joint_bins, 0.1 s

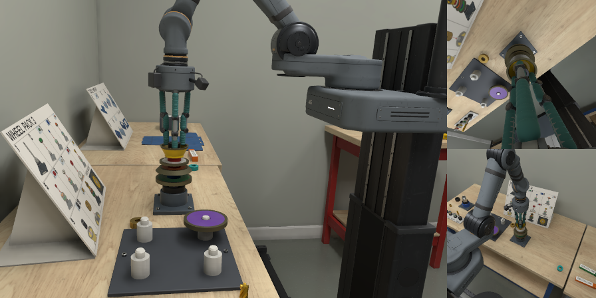R joints 16 -11 31 125 -7 28 -12, 514 -70 188, 0 0 -100, 0 -100 0, 35. Torso joints 934. Base. Camera 535 909 403, -15 -96 -23, -99 15 4

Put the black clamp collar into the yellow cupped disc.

128 128 126 128 128 130 128 93 128 128 128 128
